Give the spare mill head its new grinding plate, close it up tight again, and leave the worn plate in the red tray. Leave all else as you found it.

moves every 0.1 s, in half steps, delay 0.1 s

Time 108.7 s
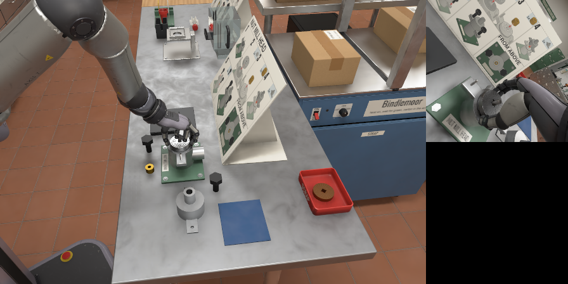C543 R471655410500600500599500515054t513506605i520573605m506573605r492537547e443547366

R499476501t500496500m500502500r500498503
R499446501t500497500r500498505
R499412501t500499500r500498506
R494390500t500502500i500498500m500497500r500499506
R476402492500510500500t500510500i500495500m500495500
R448430482500520500500m500495500
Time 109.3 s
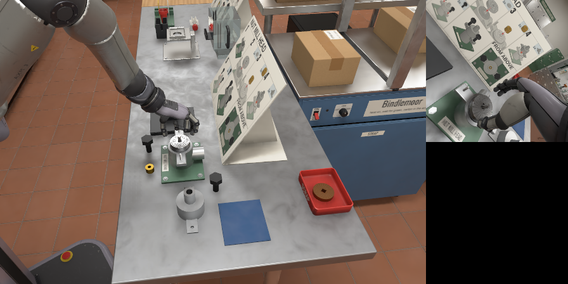C543 R472644411500600500599500515058t513504605i520574605m506575605r492534554e438540363

R425472474500532500500t500504500i500495500m500495500
R412504469500538500500t500503500i500495500m500495500
R411530468497542500500t500507499m500496499r500500499
R415550469499540501500t499500500i500498500m500498500r500500499
R435574476499530501500t500508499i499495499m500495499
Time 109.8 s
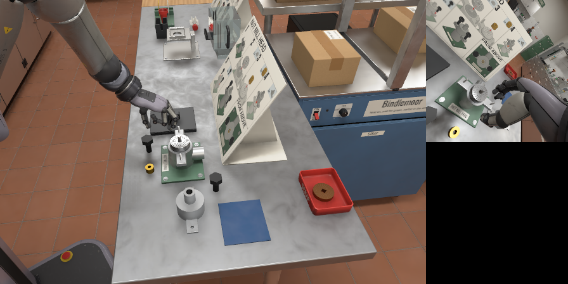C543 R458637406500600501600500495041t513513605i520567605m506567605r492534556e429532363

R457596485500518500500t500498500i500499500m500500501r500500501
R478606493r500500501
R490602498e544582568
R497588500i500501500
R497574500
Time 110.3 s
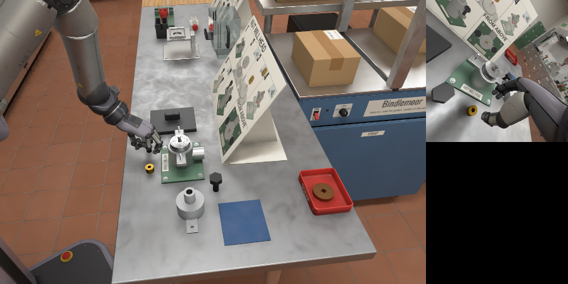C543 R450655403500600500598500481039t513514604i520565605m506566606r492534556e434543378

R497550500
R497528500
hold
hold
hold
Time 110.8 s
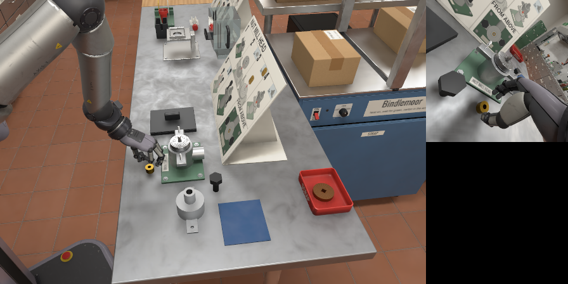C543 R450665403500600500598500481040t513513604i520565605m506566606r492534556e439552384

R497514500
R494528500
R496538501
R496538501
R499528501
